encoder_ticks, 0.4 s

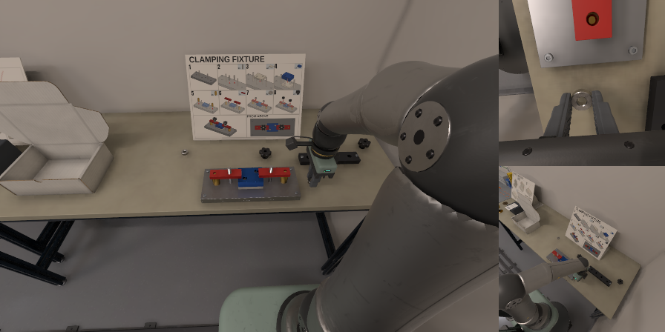R joints -7 3 -17 126 1 51 -101, 397 -59 46, 1 0 -100, 100 0 1, 24. Torso joints 418. Camera 12 147 547, 66 -2 -75, -4 -100 0
1972,2080,1860,3484,2060,2625,903,24,418

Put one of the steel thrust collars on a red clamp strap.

1908,2031,1928,3405,2044,2753,1045,15,418
